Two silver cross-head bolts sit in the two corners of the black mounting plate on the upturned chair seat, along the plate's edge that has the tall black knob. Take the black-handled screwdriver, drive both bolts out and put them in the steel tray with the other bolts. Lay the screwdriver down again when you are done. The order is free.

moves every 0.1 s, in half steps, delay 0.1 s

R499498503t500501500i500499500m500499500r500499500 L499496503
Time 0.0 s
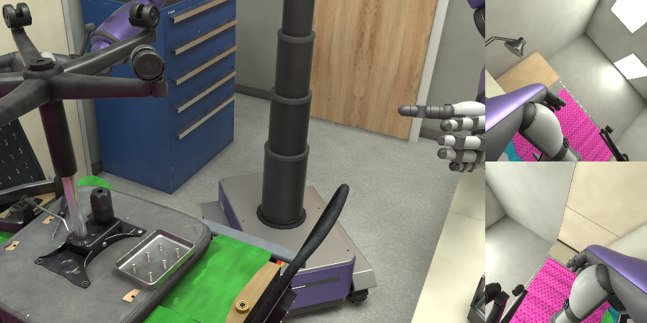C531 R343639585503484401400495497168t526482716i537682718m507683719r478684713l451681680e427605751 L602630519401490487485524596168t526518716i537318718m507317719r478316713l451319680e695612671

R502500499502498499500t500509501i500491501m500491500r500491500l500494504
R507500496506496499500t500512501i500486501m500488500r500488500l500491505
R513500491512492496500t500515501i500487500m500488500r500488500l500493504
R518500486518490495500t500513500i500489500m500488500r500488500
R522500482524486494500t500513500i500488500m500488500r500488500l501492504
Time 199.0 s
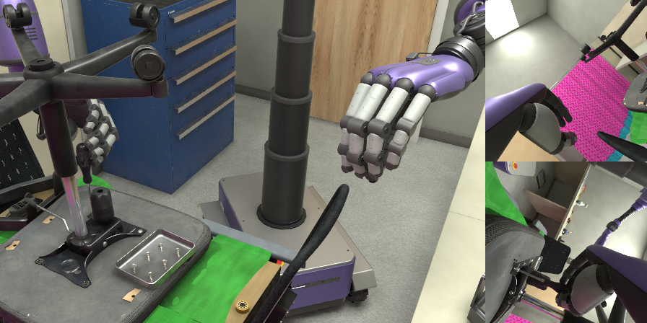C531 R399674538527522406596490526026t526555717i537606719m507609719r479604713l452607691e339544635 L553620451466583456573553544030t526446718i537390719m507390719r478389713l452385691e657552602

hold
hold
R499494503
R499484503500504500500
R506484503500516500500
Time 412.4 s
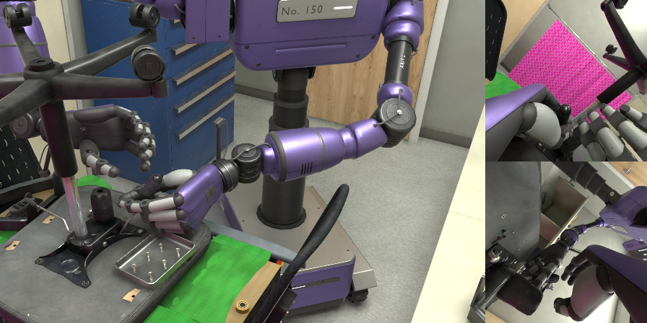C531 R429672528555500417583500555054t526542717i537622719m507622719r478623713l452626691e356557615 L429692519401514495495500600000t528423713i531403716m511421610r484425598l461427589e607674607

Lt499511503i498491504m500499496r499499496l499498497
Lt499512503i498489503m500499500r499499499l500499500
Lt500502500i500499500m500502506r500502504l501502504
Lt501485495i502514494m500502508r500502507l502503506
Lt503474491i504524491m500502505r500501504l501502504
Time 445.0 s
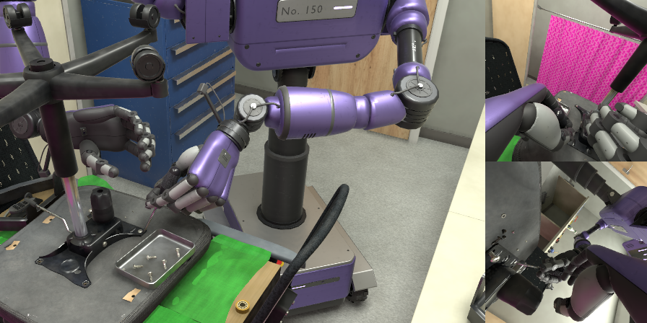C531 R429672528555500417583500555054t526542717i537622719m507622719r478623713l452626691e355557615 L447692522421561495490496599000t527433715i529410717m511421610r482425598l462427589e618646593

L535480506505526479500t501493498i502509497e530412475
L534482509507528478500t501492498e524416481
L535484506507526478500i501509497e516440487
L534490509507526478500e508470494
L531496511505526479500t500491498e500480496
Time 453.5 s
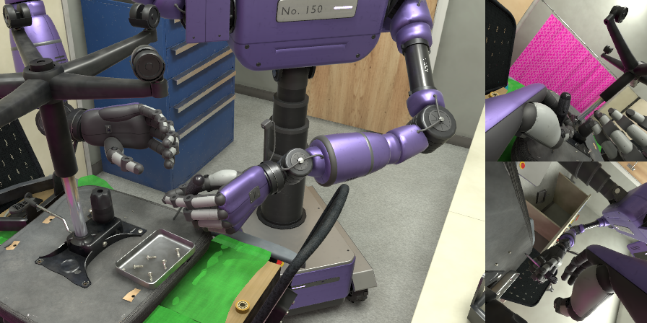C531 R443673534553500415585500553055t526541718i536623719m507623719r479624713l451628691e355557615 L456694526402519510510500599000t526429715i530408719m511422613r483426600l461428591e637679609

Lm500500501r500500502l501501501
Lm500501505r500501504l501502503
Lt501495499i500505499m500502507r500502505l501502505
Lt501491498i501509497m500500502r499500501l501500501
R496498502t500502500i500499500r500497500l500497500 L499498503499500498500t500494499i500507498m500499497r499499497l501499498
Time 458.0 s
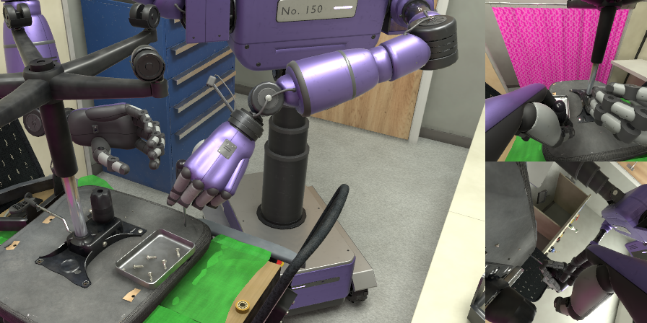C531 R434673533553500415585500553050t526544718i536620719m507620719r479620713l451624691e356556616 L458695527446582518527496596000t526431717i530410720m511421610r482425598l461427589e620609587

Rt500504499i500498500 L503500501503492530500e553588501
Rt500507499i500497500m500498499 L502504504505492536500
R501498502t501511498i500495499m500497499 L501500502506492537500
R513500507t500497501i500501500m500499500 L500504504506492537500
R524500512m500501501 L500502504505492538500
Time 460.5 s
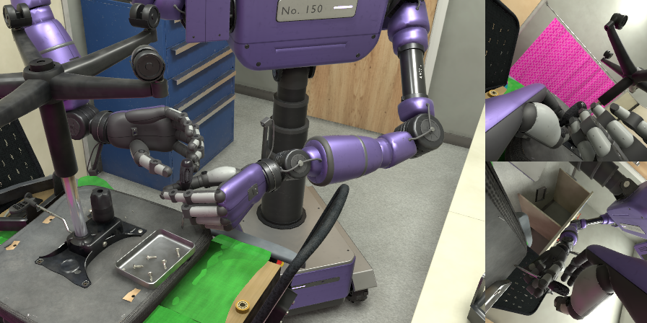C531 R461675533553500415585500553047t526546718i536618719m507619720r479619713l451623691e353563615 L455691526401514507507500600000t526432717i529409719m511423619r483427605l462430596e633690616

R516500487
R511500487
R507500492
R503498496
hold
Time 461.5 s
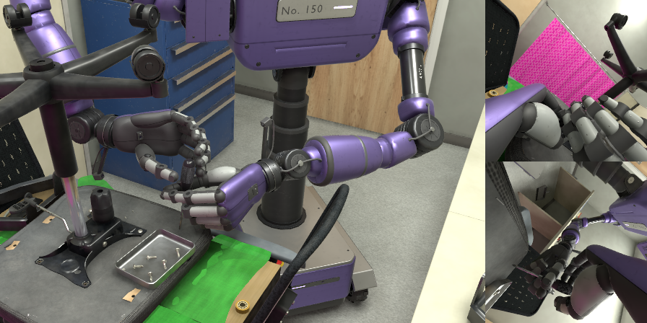C531 R464675529553500415585500553047t526546718i536618719m507619720r479619713l451623691e352566614 L455691526401514507507500600000t526432716i529409719m511423619r483427605l462430596e633690616

Rt500505500
Rt500504500i500496500m500494499r500495500l500495500
Rt500504500i500496500m500494500r500495500l500495500
Rt500504500i500496500m500495500r500495500l500495500
Rt499499500i500496500m500501500r500495500l500494500
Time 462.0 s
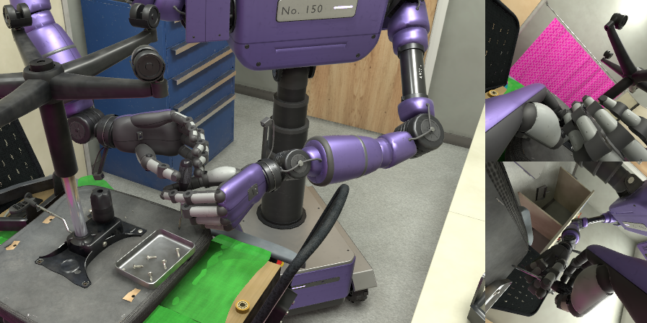C531 R464675529553500415585500553033t527552718i536612719m507610720r479611713l452614691e352566614 L455691526401514507507500600000t526432716i529409719m511423619r483427605l462430596e633690616

Ri500496500m500501499r500495500l500495500
Ri500496500r500495500l500494500 Ll501500500
Ri500496501r500495500l500494500
Ri500496500r500495500l500494500
Ri500495500r500495500l500494500 Lr499501500
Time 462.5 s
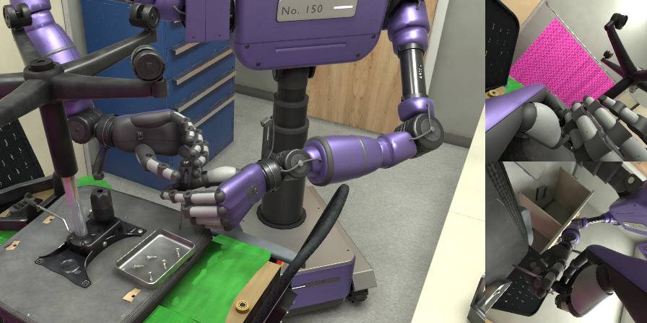C531 R464675529553500415585500553032t526551718i536606720m507611719r479603713l452605691e352566614 L455691526401514507507500600000t526432716i529409719m511423619r483427605l462430596e633690616

Rt501505499i500497499m500499500r499500500l500503500
Rt502517496i500492498m500496499 Li500503500
Rt503528492i500487495m500494497
Rt503530491i499483494m500493497r500501500
Rt503529491i499482494m500492497l500499500 Lt501494499i502507498
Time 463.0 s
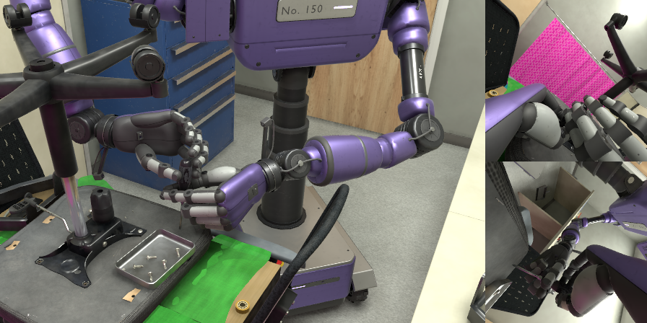C531 R464675529553500415585500553026t526555717i537605720m507610719r478602713l452606691e352566614 L455691526401514507507500600000t526432717i529409720m511423619r482428605l462430596e633690616

Ri499481494r500499500 Lt501493499m500500497r500499497l500499498
Li501507498m500500495r500499495l501499496
Lm500500495
Lm500499495r500499496l501499496
Lm500499496r500498497l500498497
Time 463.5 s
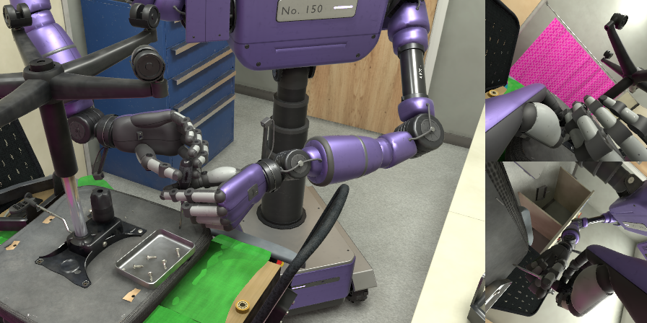C531 R464675529553500415585500553026t526556717i537605720m507610719r478601713l452605691e352566614 L455691526401514507507500600000t526432717i529408720m511423613r483427601l462429591e633690616

Li501508497m500499497
hold
hold
Lt501493498r499499499
hold
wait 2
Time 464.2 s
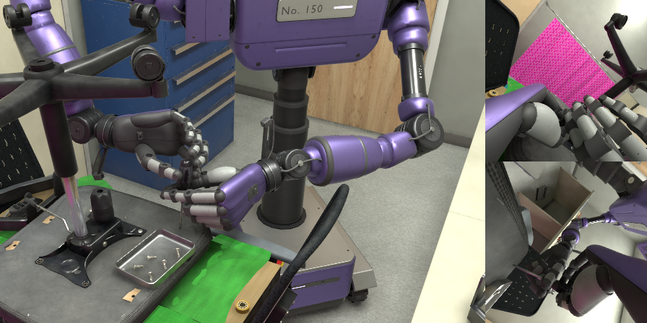C531 R464675529553500415585500553026t526555717i537605720m507610719r478601713l452605691e352566614 L455691526401514507507500600000t526431717i529410720m511422610r482425598l461427589e633690616

R500500504
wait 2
R500498504
Lt502492498
Li501508498
R500500504
R500502504 Li502509497
R499504503 Lt502491497i502511496
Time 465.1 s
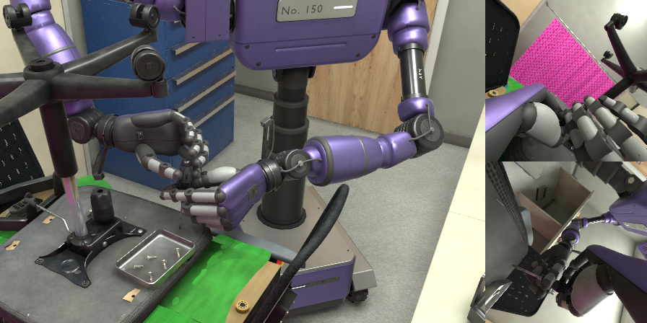C531 R464675529553500415585500553026t526555717i537605720m507610719r478601713l452605691e351566614 L455691526401514507507500600000t526432717i529409720m511422610r482425598l461427589e633690617

R499504503 Li502510497
Li501508497
hold
Lt502490497i501511496
Rt504527492i498481493m501490497 Lt502486496i502513495
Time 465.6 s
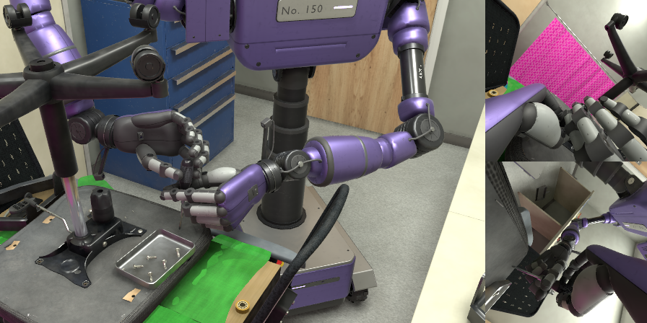C531 R465675530553500415585500553026t525556717i537605720m507611719r478601713l452605691e351567614 L455691526401514508508500600000t526433717i529409720m511422610r482425598l461427589e633689616

R492502498 Lt502484495i502513495
R487502493 Lt503482495i503515495
R488502495
hold
Lt502483495
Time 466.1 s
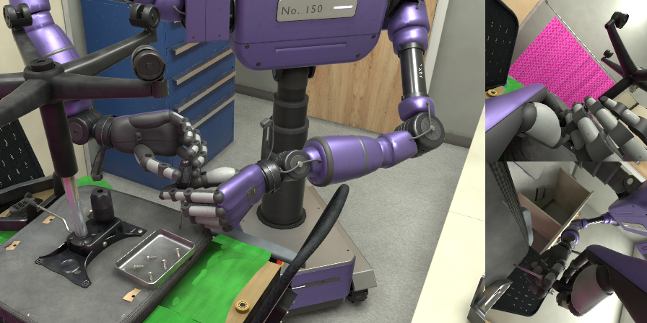C531 R463675529553500415585500553026t525557717i536606720m507611719r478601713l452605691e352566614 L455691526401514508508499600000t526432717i530410720m511422610r482425598l461427589e633688615

hold
R494502497
R490502494
R485502492t505525493i500478493m501489496
R485502492
hold
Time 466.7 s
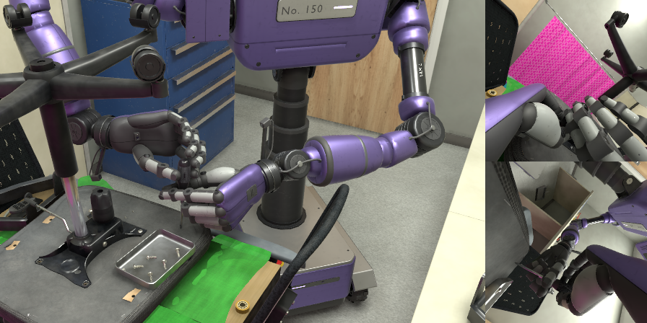C531 R462675529553500415585499553025t527558717i537608721m507612720r478601713l452605691e352566614 L454691526401514508508499600000t527432717i530409720m511422610r482425598l461427589e633688615

Rt502523493i498476492
hold
R494504497
R500500500
R506496503
R506494503
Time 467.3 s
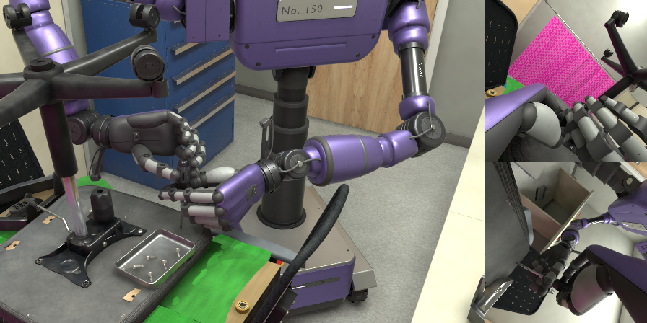C531 R463675529553500415585499553025t526558717i536608721m507612720r478601713l452605691e352565614 L455691526401514508508499600000t527432717i530409720m511422610r482425598l461427589e633688615

hold
hold
R498498501
Lt501487496i501512496
Lt500495499i500504499
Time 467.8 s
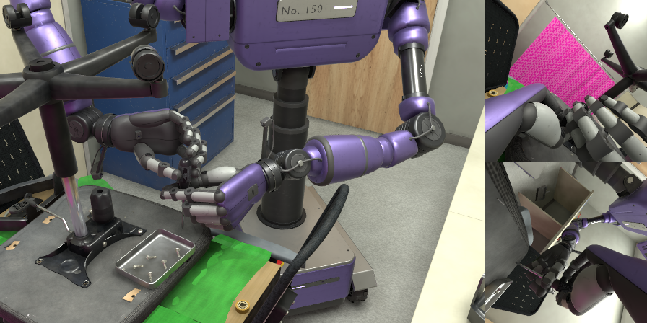C531 R463675529553500415585500553025t527557717i536607720m508611720r478601713l452605691e352565614 L455691526401514508508499600000t527432717i530410720m511422610r482425598l461427589e633689616

Lt500501500i500499500l500500501
Lt500502500i500497501l500500501
Lt500503500i500495501l501500500
Lt500503499i499490502l501500500
Lt500511500i499491498m500502508r500500505l501501503
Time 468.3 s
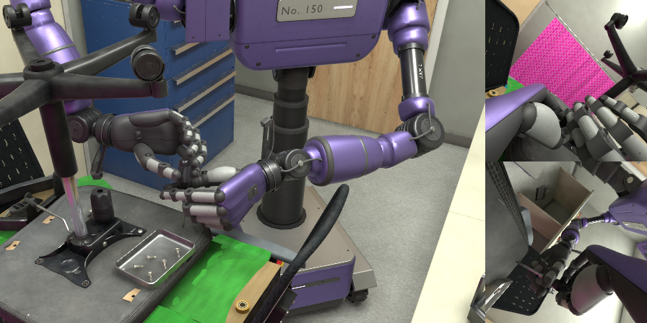C531 R463675529553500415585500553025t528557717i536607720m508610719r478601713l452605691e352565614 L455691526401514507507500600000t527436717i530408721m511422610r482425598l461427590e633689616

Lt500519500i496472499m500501510r500501507l501504508
Lt500519501i497472498m500501510r500502506l501502505
Lt500510500i498482499m500503508r501503510l501502508
Rt500525492i500478492m500491496 Lt500502500i500498500m500502507l501501507
Li500503500m500501506r500499505l501502507
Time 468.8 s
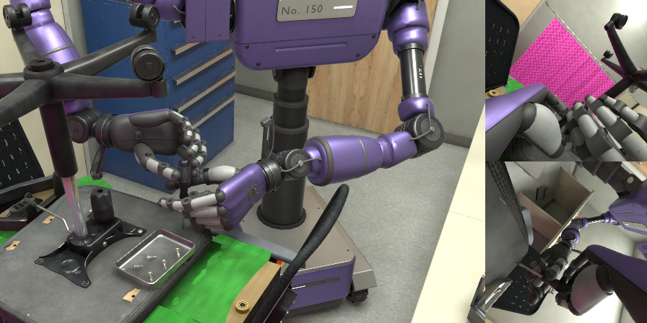C531 R463675529553500415585500553025t527556717i536606720m508610719r478601713l452605691e352565614 L455691526401514507507500600027t526456718i526379719m511425623r483428609l462430599e633690616

Lm499499505r499500503l501500503
Lr499501503l501500502
Lm499498503r500501502l501500501
Lr500501502
Lm500498502
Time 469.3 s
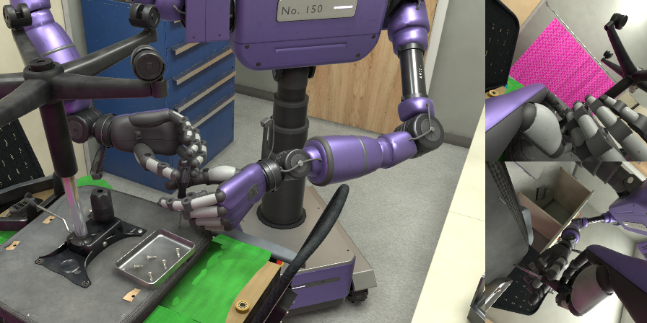C531 R463674529553500415585500553026t526555717i537605720m507609719r478601713l452605691e352565614 L455691526401514507507500600026t527455717i527381720m511425629r483429615l463431604e633690616

Lr500501501
L508498502e511486487
L521496500m500499501e525484487
L531494499m499500500e534482487
L535492502i500501500
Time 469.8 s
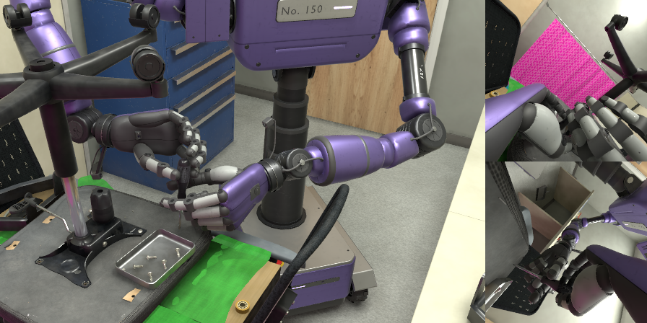C531 R463675529553500415585500553026t526555717i537605720m507609719r478601713l452605691e352565614 L458691526401514507507500600027t527455717i527381720m511423631r483430616l463432604e637689616

R500498504500504500500 L530496502500500500500
R502498504501508497500 L524498503499498503500
R502496504503516494500 L513504507499492503500i501501500
R502498504505522493500 L504508507499488503500m499500500e480548540
R504498507505526493500 L498506510500486504500e467554549
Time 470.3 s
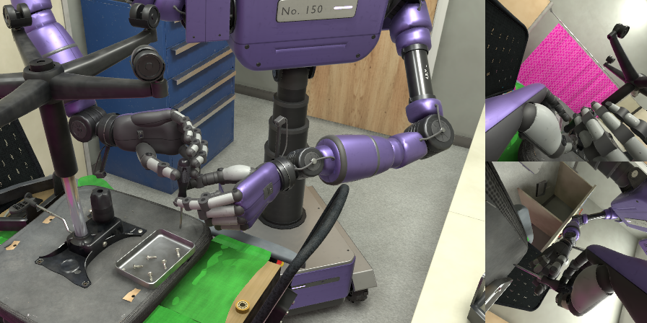C531 R463674528545500411589496545026t526555717i537605720m507609719r478601713l452605691e351567616 L465691526401514502502500600026t526455717i528382720m510423630r483430616l463432604e640695622

R504498507505526493500 L499508507500484504500e463554554
R504498507503522494500 L499508507500484504500m499500500e466546547
R501498506503516494500 L498506505500488504500e472534537
L497504504500494504500m499500500
Li501500500m498500500
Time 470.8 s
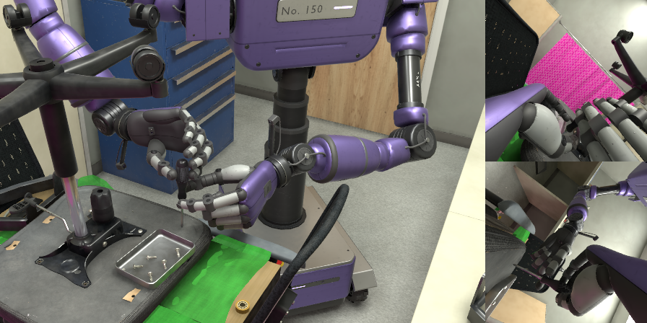C531 R463674528525502403596489525026t526555717i537605720m507609719r478601713l452605691e348572617 L466692526401512490490500600026t526455718i529382720m509423630r483430616l463432604e633706633

R499500503500498500500 L499498503
Li501500500
Li502499500
hold
R501498502502500499500 L498498501m499500500e504490486
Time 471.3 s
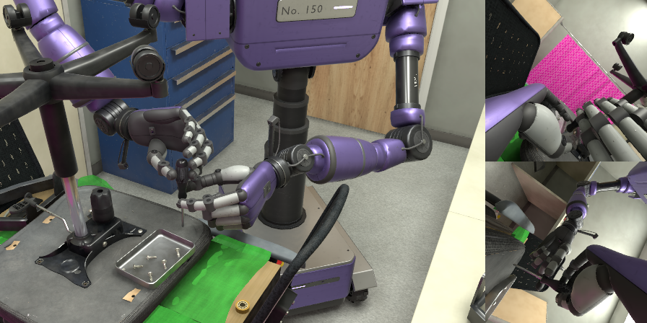C531 R463674528526502403596489525026t526555717i537605720m507609719r478601713l452605691e348572617 L465692526401510490490500600026t526455718i532382720m507423630r483430616l463432604e633707634

R503498501504500500500 Le507486483
R504496498506500499500 L500498500
R502496499506500499500 Lm499500500
R500498500 Li501500500
R501498502502498499500
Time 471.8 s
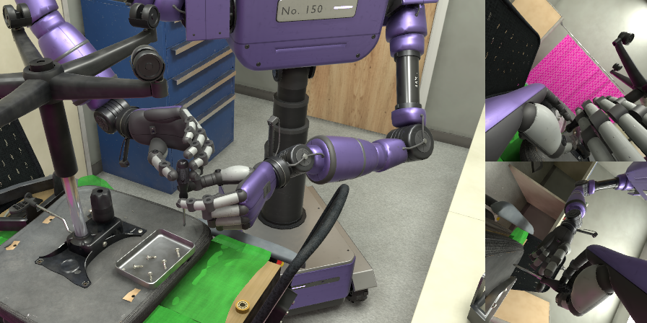C531 R463674527525506403596487524026t526555717i537605720m507609719r478601713l452605691e349570618 L465692526401510490490500600026t526455718i533382720m506423630r483430616l463432604e633706632

Lm499500500
R499498503500500500500
hold
Lt500497500i498499500
Lt500495500i499501500m499500500
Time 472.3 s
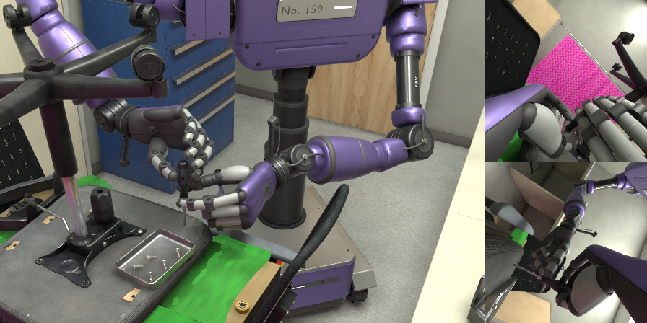C531 R463674527526507404596487525026t526555717i537605720m507609719r478601713l452605691e349570618 L465692526401510490490500600026t526455718i534382720m506423630r483430616l463432604e633706632

hold
Lt500496500m498500500
Lt500496500i500501499
hold
Lt500497500i500495500m498500500
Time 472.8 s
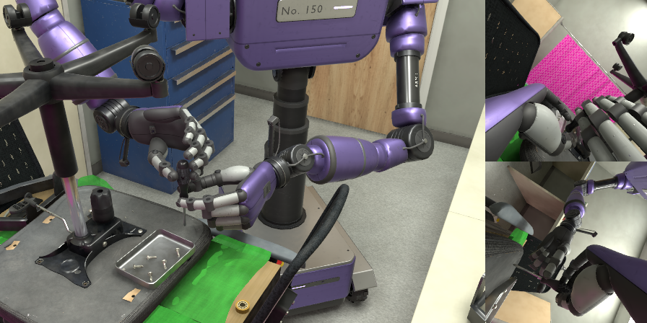C531 R463674527526507404596487525026t526555717i537605720m507609719r478601713l452605691e349570618 L465692526401510490490500600018t527448718i535384719m505423630r483430616l463432604e633706632

Lt499497500i499493500
Lt499497500i499493500
Lt500497500i499494500
Lt500501500i499494500
Lt500495498i499503499m500500498r500500498l501500498
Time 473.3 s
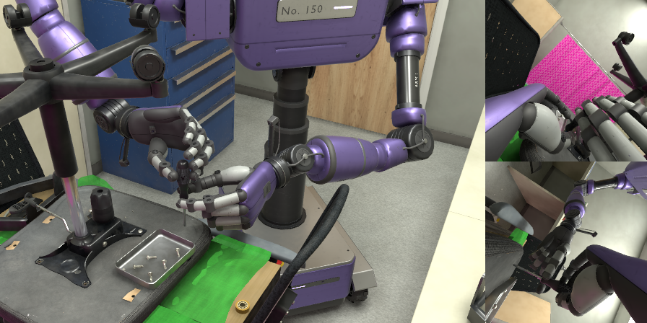C531 R463674527526507404596487525026t526555717i537605720m507609719r478601713l452605691e349570618 L465692526401510490490500600019t526444718i536374719m503424630r483430616l463432604e633706632

Lt501485495i500515497m500500495r500500495l501500495
Lt502475492i502526495m500501494r500500495
Lt503475492i503524494m500501494r500500495l501499496
Lm500501494r500499495l501499496
Li498513496m502500494r500499495l501499496
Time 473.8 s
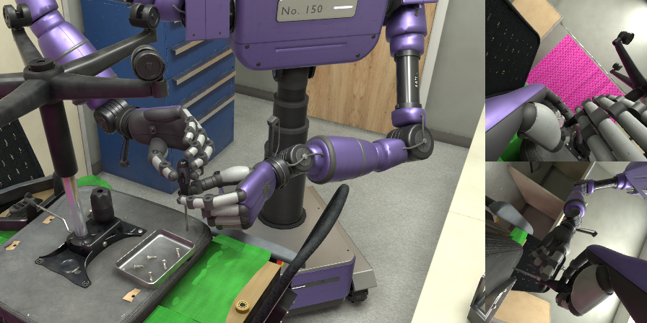C531 R463674527526506404596487525025t526555717i537605720m507608718r478601713l452605691e349570618 L465692526401510490490500600000t527432714i539389717m503425623r483430609l463431599e633706632

Lt502483494i496513496m503500494r500499495l501499496
Rt503526492m500493498 Li495514496m503500494r500499495l500499496
Lt503482494i496515496m503500495r500499495l500499496
Lt505482494i497516496m502499496r499499496l500499496
Lt505481494m502498497r499498497l500499497
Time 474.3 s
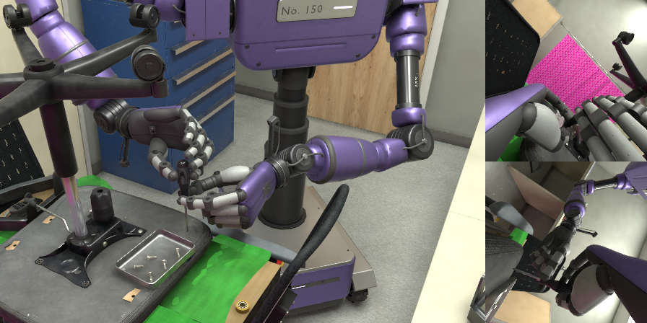C531 R463674527526506404596487525025t526555717i537605720m507608718r478601713l452605691e349570618 L465692526401510490490500600000t524432714i534388717m508425613r483429601l462429592e633705632

R499496503504500503500 L501500502504500500500t506480493i499517495r499498498l500498498e508486485
R500494500509500504500 L501500502509500500500t506479493i499517495m501498498r500498498e514476472
R503492496514500506500 L503498501513500500500i499518495m501498498r500497498e521462459
R503490494519500506500 L503500501516500500500t507479493e527450449
R502490495516500505500 L500500500516500500500t507479493i500519494e527448449
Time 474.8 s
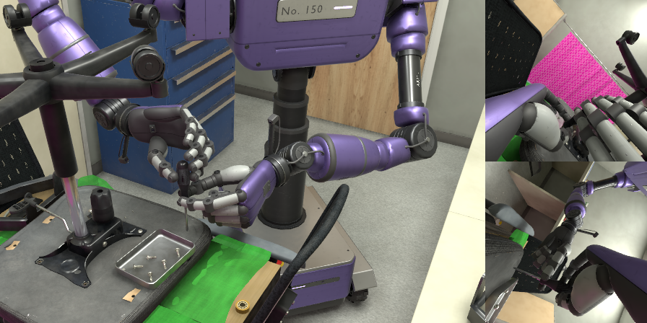C531 R464674526525514404596488524025t527555717i537605720m507607718r478601713l452605691e351562619 L465692526401510491490493599001t523432714i531389717m510421610r483425598l462427589e637700627

R501492497514498504500 L500502500515500499500t507478493m501500500e523452454
R501496502508498502500
L501502502504502498500
hold
hold
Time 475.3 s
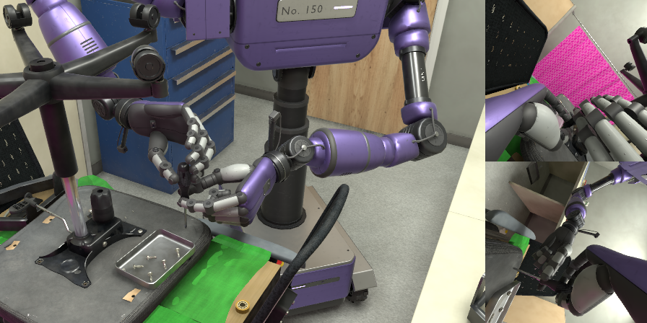C531 R464674525525523406597489523025t526555718i537605720m507607718r478601713l452605691e354557620 L465691526401509492490484598001t522432715i530389717m511421609r483425598l462427589e639696622

Rt502523493i499483494m500495498
Rt501510498i499493498m500498499
Rt500499500i500501500m500501500
Rt500498500i500502500m500502500r500502500l500502500
R499496503t500498500i500503500m500503500r500504500l500504500
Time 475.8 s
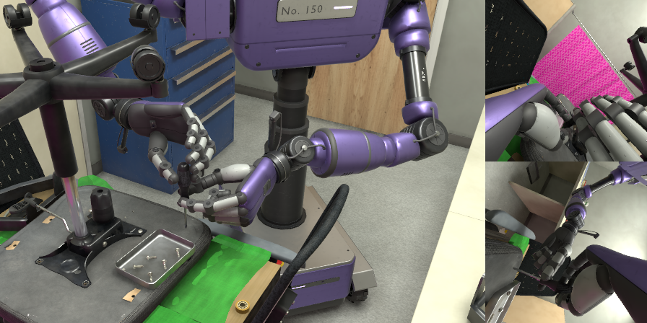C531 R464674525525523406597488523028t526553718i537606720m507608718r478601713l452605691e354557620 L465691526401510492491485598001t522432715i530389717m511421609r483425598l462427589e639695622

Rt500497500i500504500m500504500r500505500l500505500 L501504502
Rt500496500i500508500m500505501r500512500l500512500
Rt500497500i500506500 Lt506478492
Rt500500499m500501501l500507500
Rt500501500
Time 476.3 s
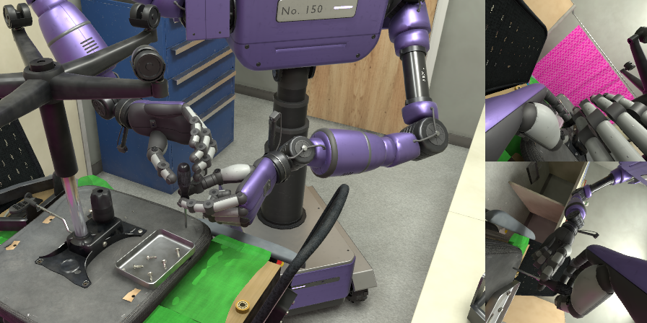C531 R464674525525523406597489523039t526548718i537614720m507614719r478614713l451618691e354556620 L465691526401510492491484598001t522432715i530389717m511421609r483425598l462427589e639695622

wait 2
Rm500501500
hold
R498500501
Lt505478492
hold
R499498503
hold
Rt500499500i500502500m500501500r500502500l500501500
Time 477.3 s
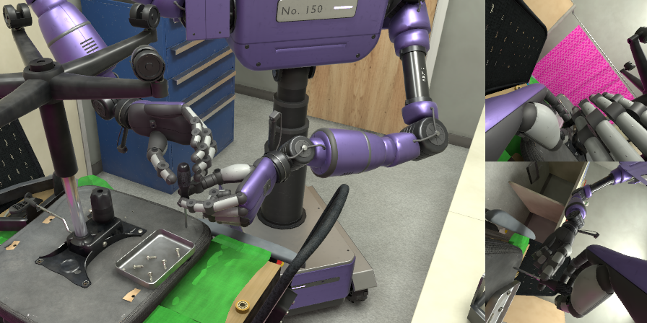C531 R464674524525523406597488523039t526549718i537614720m507614720r478615713l451619691e354557620 L465691526401510492491484598001t522432715i530389717m511421609r483425598l462427589e639695622

Rt500491500i500509500m500509500r500509500l500509500
Lt504479492
hold
hold
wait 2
R501500497498502501500
